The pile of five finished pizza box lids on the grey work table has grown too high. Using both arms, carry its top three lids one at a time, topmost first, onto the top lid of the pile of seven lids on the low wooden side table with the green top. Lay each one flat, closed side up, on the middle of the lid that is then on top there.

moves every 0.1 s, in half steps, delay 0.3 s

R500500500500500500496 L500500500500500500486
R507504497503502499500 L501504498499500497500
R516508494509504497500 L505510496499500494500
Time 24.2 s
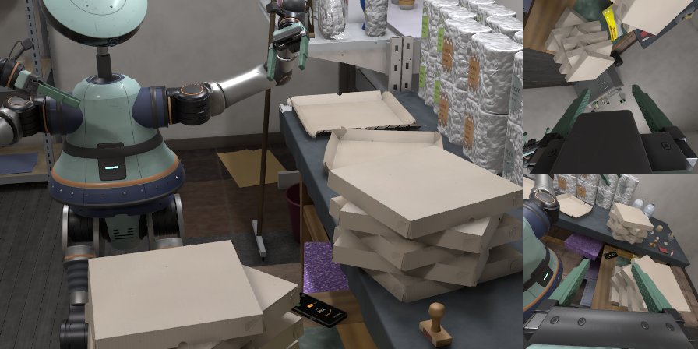C523 R387648721587548506519476405080e300682720 L510640747488550415585461465080e507665842

R526514489516506494500 L509518494497498491500
R537520483522508492500 L512526493497496486500
R546524480529510492500 L514532490495496482500
R551526476532512492500 L516536489494498480500
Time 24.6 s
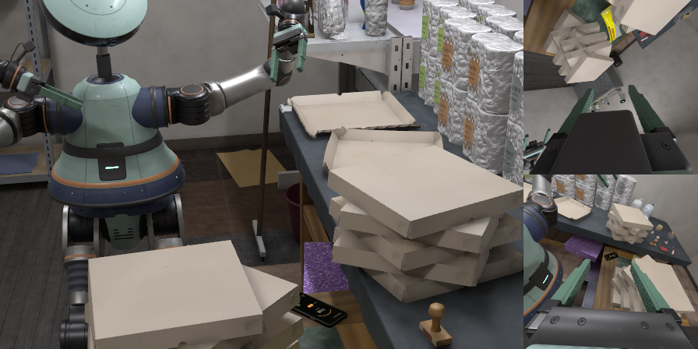C523 R390650720589546506516482403076e301684719 L511642746490550414584457466066e507667843

R555528474533512490500 L518538488494498480500
R555528474531512489500 L518536488494496480500
R555528474531514489500 L516536489494496480500
R555530474533514490500 L516538489494498480500
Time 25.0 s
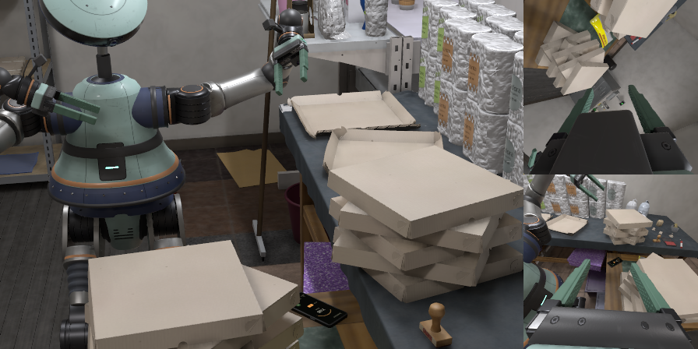C523 R401655715592538508507504400076e305690719 L515650744499547412577444470066e504671847

R554530475533512490500 L518538488494498480500
R555530474533512490500 L519538486494496480500
R555528474533514490500 L518536488494496480500
R554528475533514490500 L516538489494498480500
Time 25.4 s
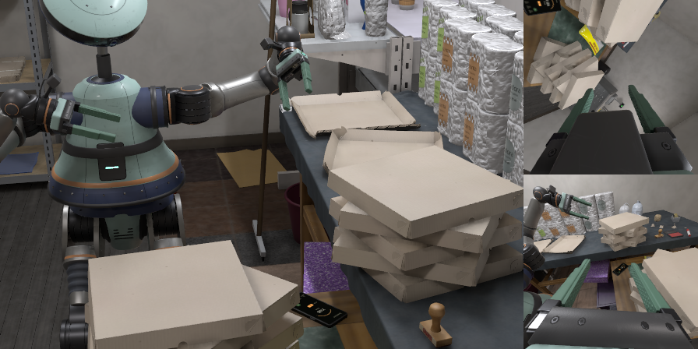C523 R414662709595529508499528404076e311697719 L518658741508542410568431474066e501676851

R552530474531514489500 L516538489494498480500
R553530473531514489500 L518536488494498480500
R553530473533514490500 L516536486494496480500
R554530475533512490500 L516536486494496480500
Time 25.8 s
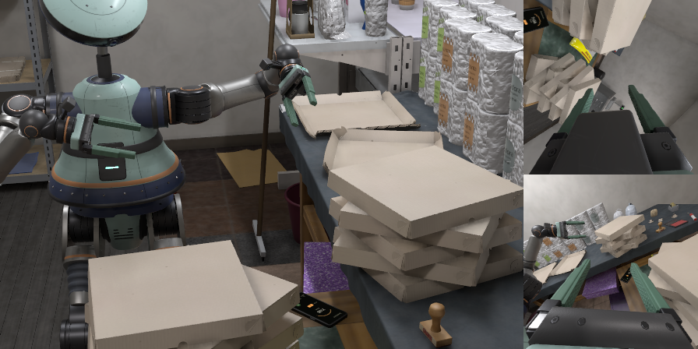C523 R427669703598519503492554416076e318704719 L523667738517535408555419480066e498679854

R552530474531514489500 L516536486494498480500e493512503
R552530474531514489500 L518536488494498480500e494518506
R552530474533514490500 L515536488494496480500
R551530473533514490500 L515534488494496480500
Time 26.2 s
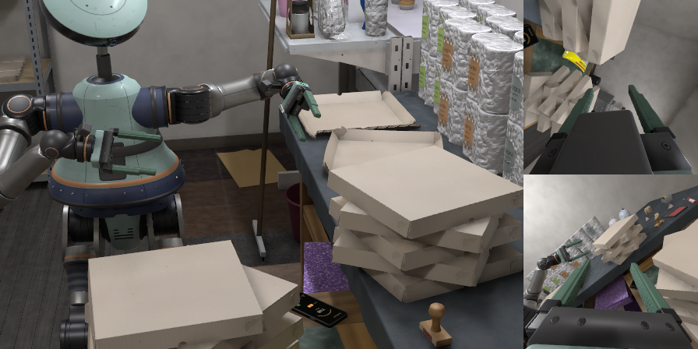C523 R439676697599511497490573433076e326710721 L526675735524527407542411485066e496682856

R551530473533514490500 L516532486494496480500
R551530473531514489500 L514534485494496480500
R551530473531514489500 L514534485494496480500
R550530475533514490500 L514532485494496480500
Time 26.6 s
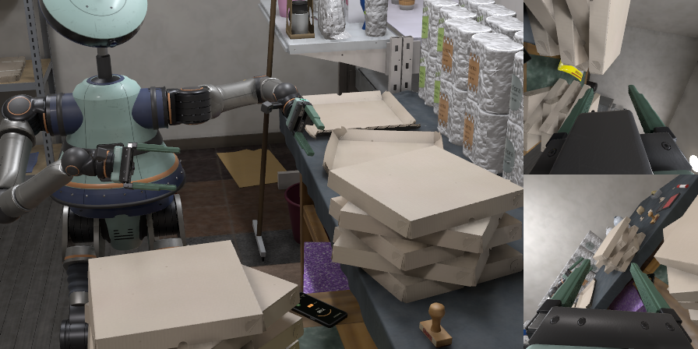C523 R451682691599506489490588454076e335715723 L529683732530518406528404491066e495685856

R550532475533514490500 L514532485496496481500
R551532473531514489500 L515532484496496481500
R548528474530514491500 L515530484496496481500
R547526475527512491500 L514526483495496482500
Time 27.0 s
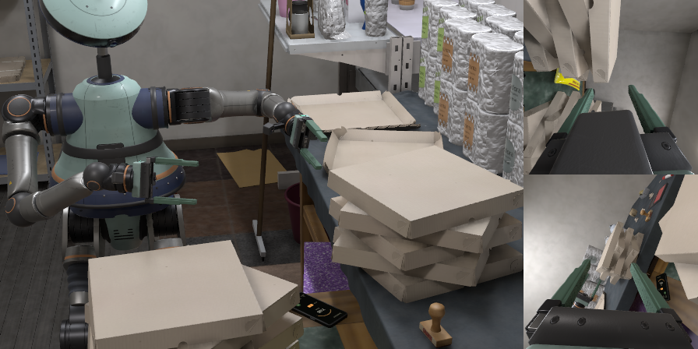C523 R460688686598502481493597475076e346719727 L532689729534510407516401495066e495697853

R540520478522510492500 L511520483495496485500
R534516484515508495500 L511516483497496491500
R523510491508506498500 L506508487499498494500
R509504494
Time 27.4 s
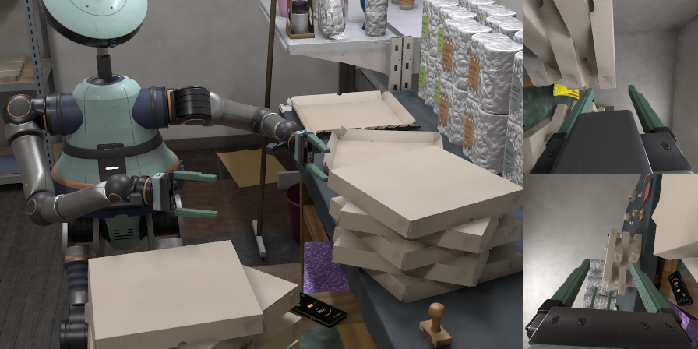C523 R470694680596500473499600496076e357720732 L535695725538501407502400500066e494709848

L501500498
R500498500500500500500
hold
L503500488
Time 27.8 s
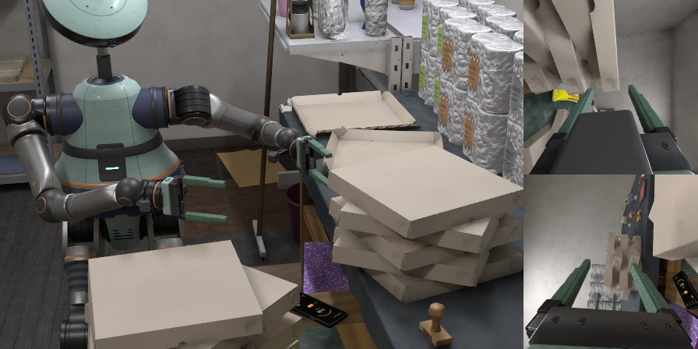C523 R473695679595500470500600500076e360720733 L536696723539500408500400500066e494712845

L512500467
L521502449502502501500
L525500440
L521500445
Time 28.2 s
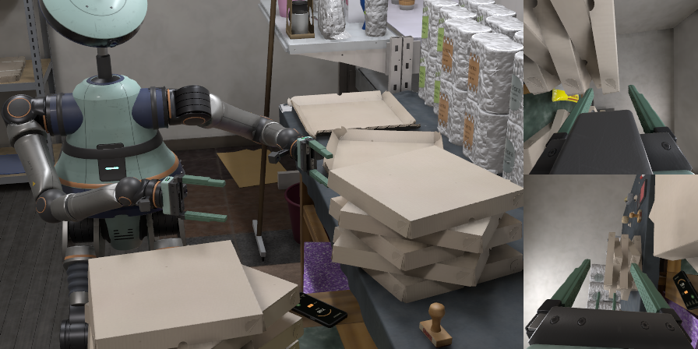C523 R473695679595500470500600500076e360720733 L537696720539500408500400500066e496713842

L516500460
L510500478
hold
hold
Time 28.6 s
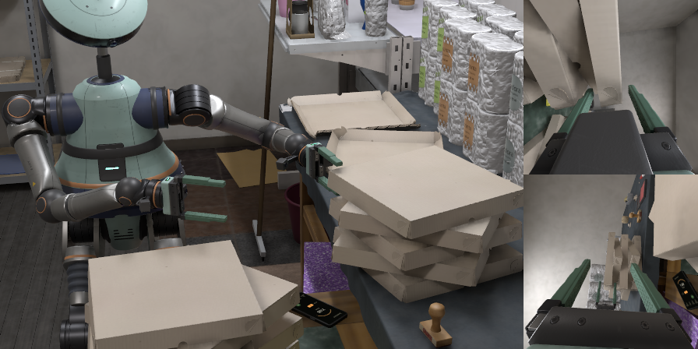C523 R474695679595500470500600500076e360720733 L541696709538500407500400500066e503713832

L499500502500500500465
hold
hold
hold
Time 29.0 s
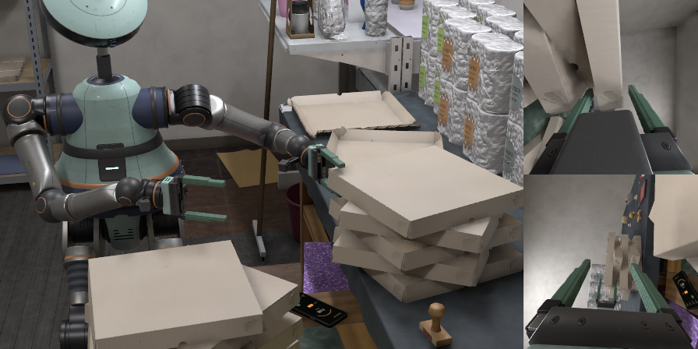C523 R474695679595500470500600500076e360720733 L542696708538501407500400500057e504713830

hold
hold
hold
L496500502499502502500
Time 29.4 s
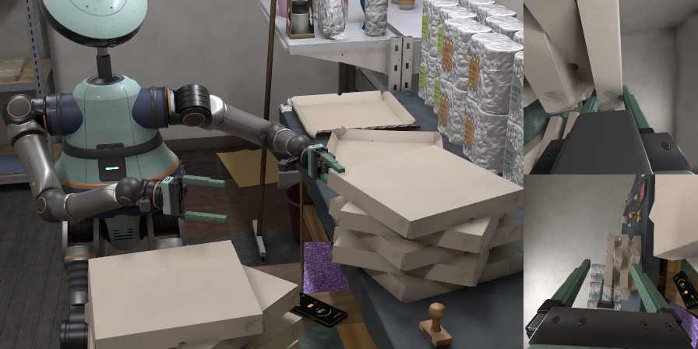C523 R474695679595500470500600500076e360720733 L542696708538500407500400500040e504713830

L491498506497508501500
L484498514497514501500
L478496519496520502500
L472496525496524502500
L468498527497526501500
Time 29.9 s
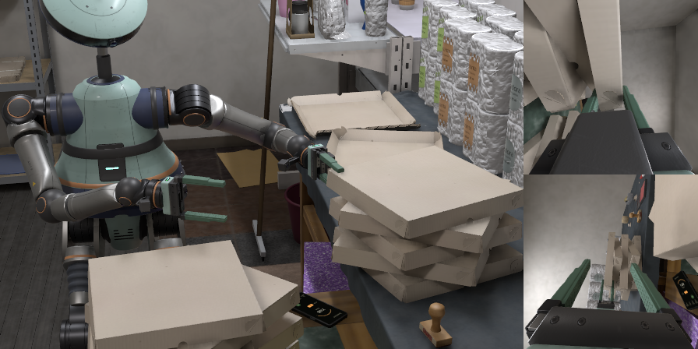C523 R474695679595500470500600500076e360720733 L541696709534499406501400501039e504710834

L465498528499528502500
L463500531500532500500
Re493494496 L467502529500528500500
Re483484482 L482502517500516500500
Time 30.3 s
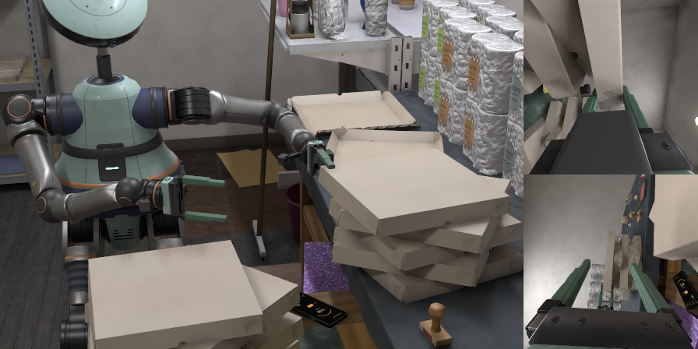C523 R474695679595500470500600500076e360720733 L534695715517498401502400503039e506690843

Re474476471 L495502504
Re473472468
Re475470469
R500500500e478468471 L499500502
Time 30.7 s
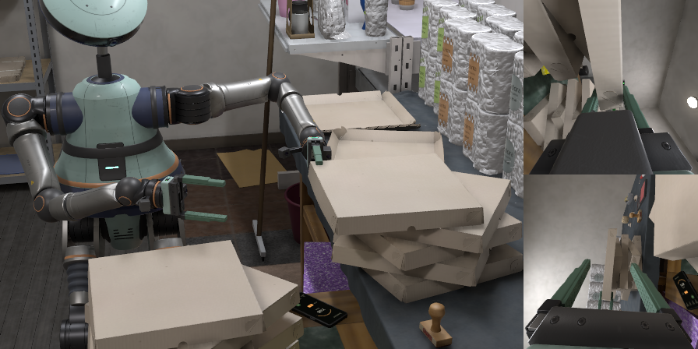C523 R474695679595500470500600500076e357717730 L529695719501498400502400502039e507678844

R510500495 L487500513499510502500
R523500491 L473500528499524502500e497466505
R533500490 L464502537500532500500
R535500487 L462502537500534500500
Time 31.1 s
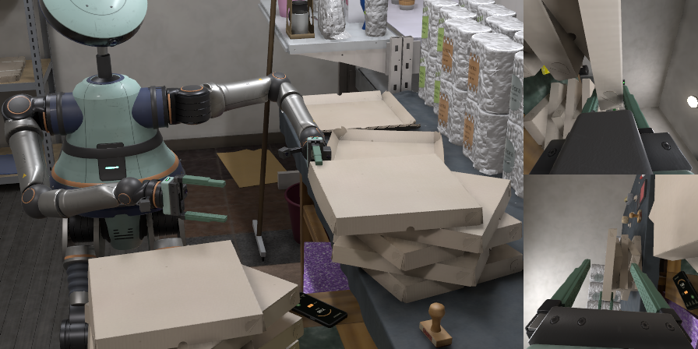C523 R474695679595500470500600500076e353710724 L529695720500498400502400502039e506677845

R536502485 L461500539499534502500
R532502483 L461500539499532502500
R528500482500502500500 L467500533502528501500
R525502487 L473502528502524501500
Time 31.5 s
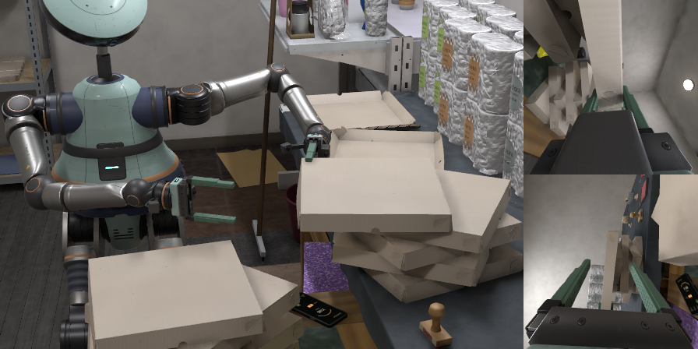C523 R482695676595500470500600500076e360702722 L520695729473497404502400502039e506669845

R520504491502500501500 L479502522502518501500
R513502494 L486500515502512501500
R507500497 L492500509502508501500
hold
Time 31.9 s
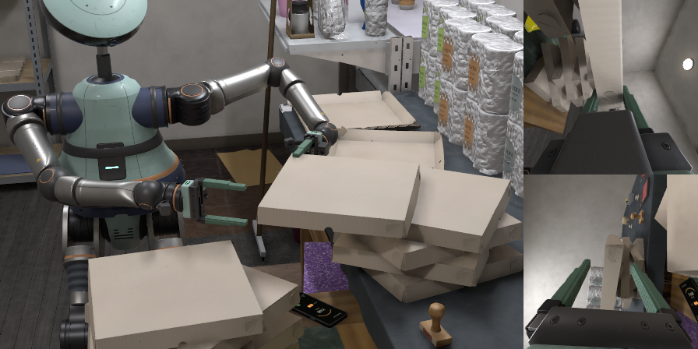C523 R487695673595500470500600500076e368701727 L514695735457497410502400502039e506667844

hold
hold
R509506494500500500460e513486501
R515508488e523474505
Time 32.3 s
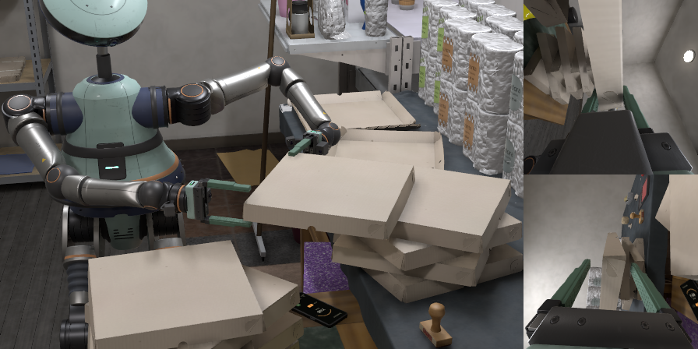C523 R488695673595501470500600501076e370701728 L513695736454497411502400502039e506666844

R511504490e518480505
R503498495 L498498499
R497484498 L496484495
R490468493500502500500 L491468492
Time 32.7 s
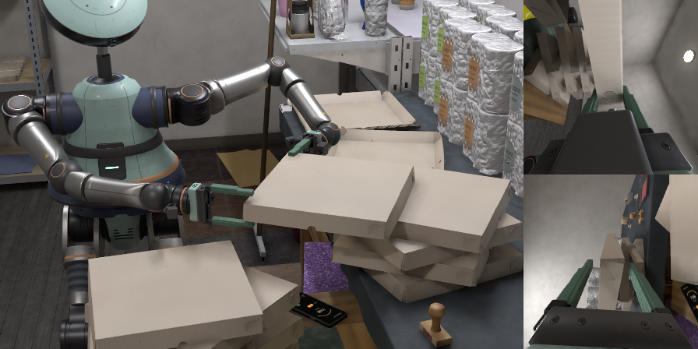C523 R490696671595500470500600501057e373697728 L513695736454497412502400502039e506666844

R468462479 L474464478499502497500e496498507
R446464465501502498500 L455466463499504497500
R430476450501504498500 L438478448499504497500
R418488442500506500500 L428488439499504497500
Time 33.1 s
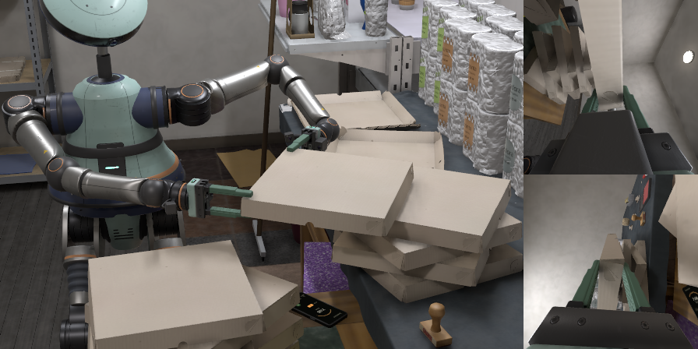C523 R487691669595500469500600500040e369693724 L510690734453497412503400501039e506665844

R415496440500506500500 L424496437499506497500
R416500441500506500500 L426500438499506497500
R415502440500506500500 L426500438499508497500
R414502442500508500500 L426500438499508497500e531526444
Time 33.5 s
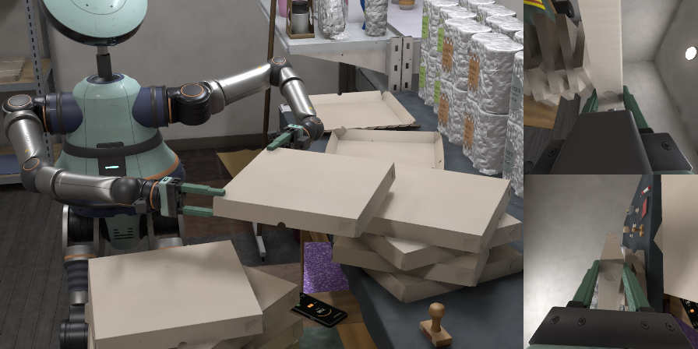C523 R470687658594500466501600501039e354693718 L495686721451498413502400501039e509666839

R411504442500510500500 L426502438499510497500e531528437
R410504444500510500500 L426502438499510497500
R409504446502510501500 L428504439499512497500
R408506448502512501500 L428508439498512499500
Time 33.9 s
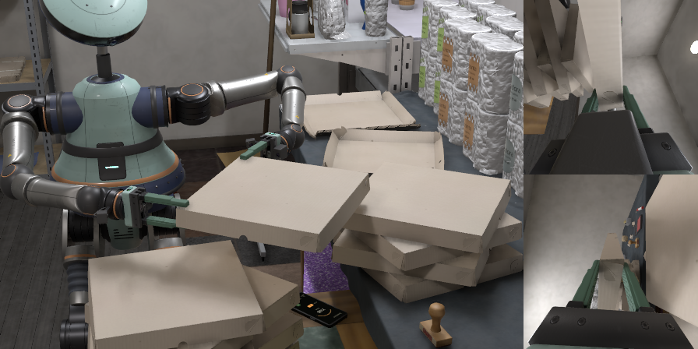C523 R451688645592499461501600501039e342696716 L479687708446499416501400501039e516672827

R407514449500512500500 L428514439498512499500
R407520452500512500500 L428518442499512497500
R408526455500512500500 L427524443499512497500
R409530456501512503500 L428530446498512499500
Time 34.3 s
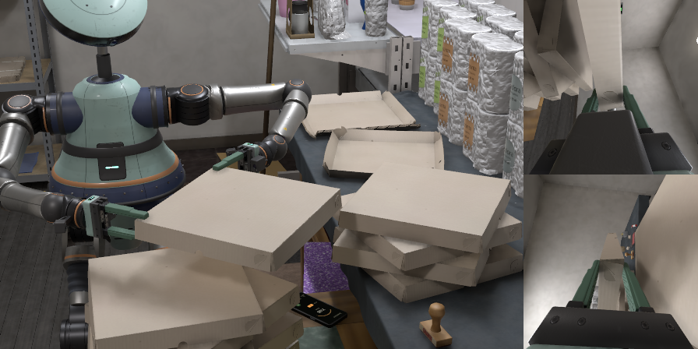C523 R428690633589499454502600501039e331698715 L462689692439499421501400501039e521676809

R411536457501512503500 L429538447498512499500
R413542461500512500500 L431542448499512497500
R426548467500510500500 L440546456499510497500
R444548473501508503500 L452548467498508499500
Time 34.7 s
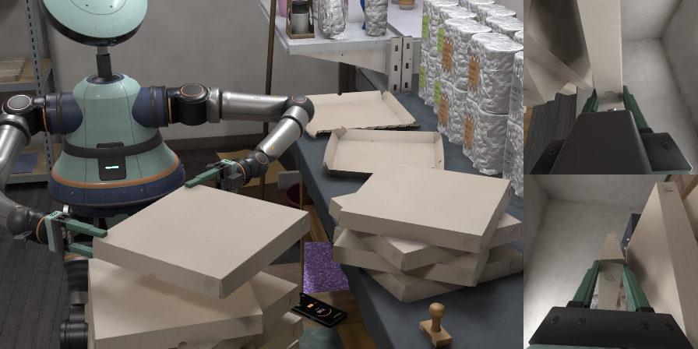C523 R408696624585499447501600501039e323702717 L446696681433498426501400501039e520682789

R464544482 L469546478
R480540490 L482542488
R495530497500502500500 L493530496
R501520498 L498520499
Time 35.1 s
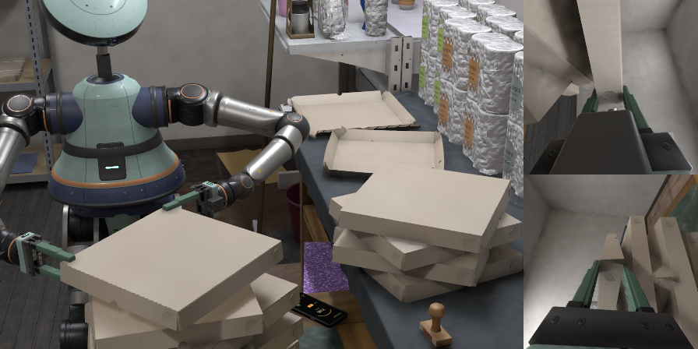C523 R396706619582499443501600500040e322706720 L437705674429498429502400501039e516690776

hold
hold
hold
R502500501
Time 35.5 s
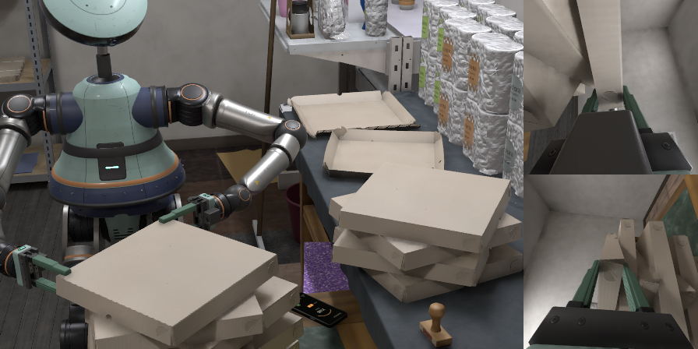C523 R396710618582499443501600500040e323708720 L437709674430498429501400501039e515692775

R500500500502500501536 L499502502499502497527
hold
hold
L501498498500500500500
R500500500
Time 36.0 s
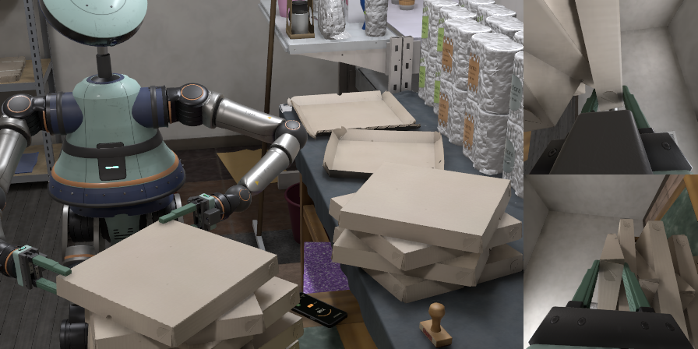C523 R396710619582499443501600501049e323708720 L437709674429499430500400501050e515692775

L500500500
R497500501 L501500503
R485500509 L513500513
R471498522 L529500526
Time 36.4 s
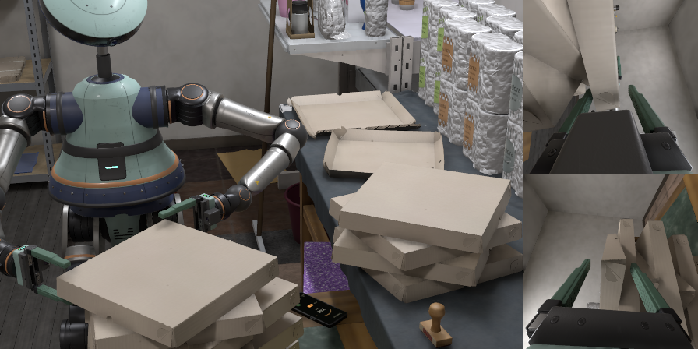C523 R396710619582500443501600501075e323708720 L437709674429499430500400501066e515692775

R463490543497496501500 L547502542500496500500
R467478562497492501500 L565502551500492500500
R494462575499486502500 L577500557499486502500
R524450585498480503500 L589500558499478502500
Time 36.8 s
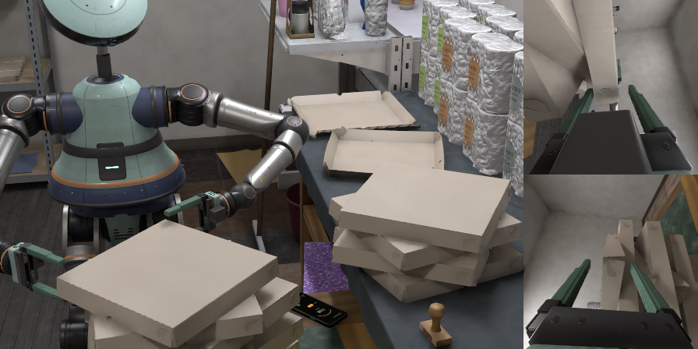C523 R390708625583500444500600500075e314710723 L445709681431499428500400501066e517689782

R544448586496476502500 L595502556501474503500
R553454584497476501500 L598500554501472503500
R559466586499478502500e488490500 L600500552500470500500
R562476588499480502500e493492500 L600500552500470500500
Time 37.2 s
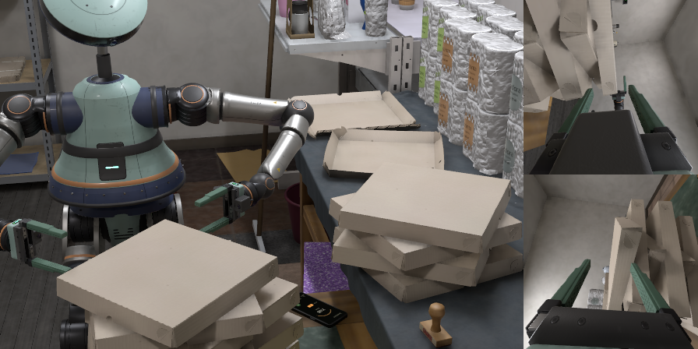C523 R396698644590500457499600498075e301707727 L465709693444498417502400501066e521682801

R564486589500480500500 L598498554499470502500e487454568
R564496589500482500500 L598498554499468502500
R562506588501484498500 L600498552502468501500
R563510586501484498500 L598500554502470501500
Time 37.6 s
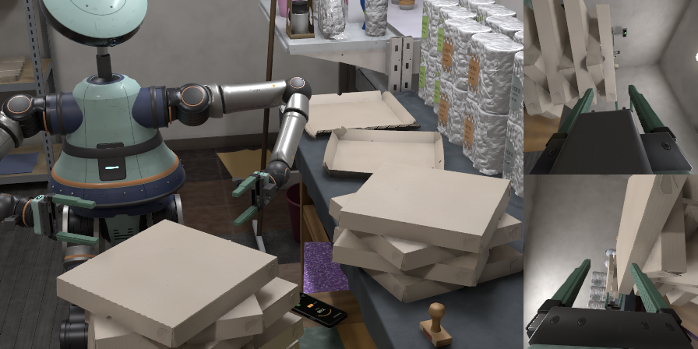C523 R409694663596501470498600498075e299705727 L487709705465498406502400502066e519670816

R567514584503486499500 L599498557500470500500
R572516580503486499500 L601498558500470500500
R574518577501486498500 L601498558500470500500e478476538
R575518572501488498500 L598498558500470500500e478480538
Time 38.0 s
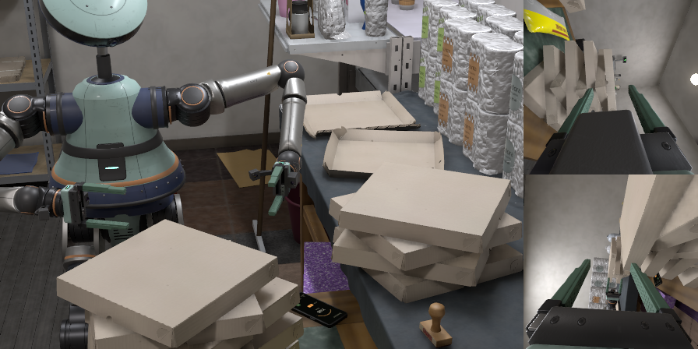C523 R422696679598501480499600499075e301704725 L506709716485499401502400501066e514661827

R581518569501488498500 L599496561500470500500
R585518560500490500500 L597496560502470501500
R591516551502492501500 L599496561503470499500
R595514545500492500500 L597496563501472498500
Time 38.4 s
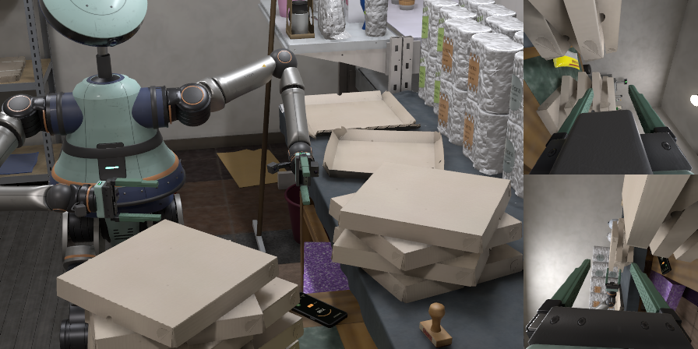C523 R439700695599500489500600500075e311704721 L528708729508499400501400502066e510656835

R599512538500492500500 L596496565500472500500
R599512531500492500500 L597496563500472500500
R590506523500494500500 L588494555500474500500
R580506516 L579494547501476498500
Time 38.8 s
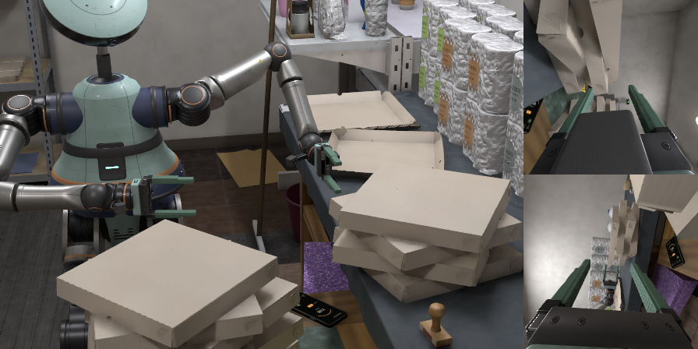C523 R460703706600500496500600501075e329703717 L549707743530500404501400501066e506653839

R565504511499498502500 L565496532501482498500
R546502506 L547498516500488500500
R523500501 L524498504500492500500
hold
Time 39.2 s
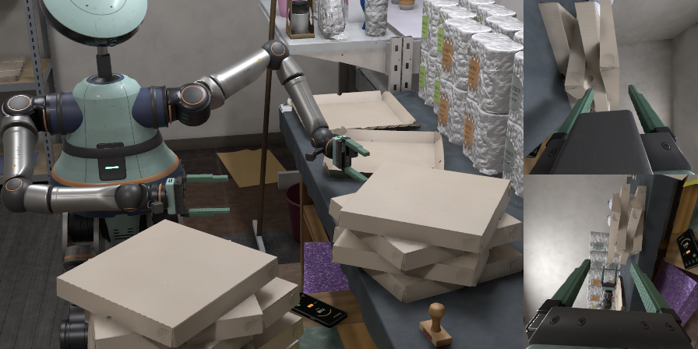C523 R477704710600500499500600500075e347706720 L566706753545500411500400500066e506653839

L500500500
hold
hold
L500500500
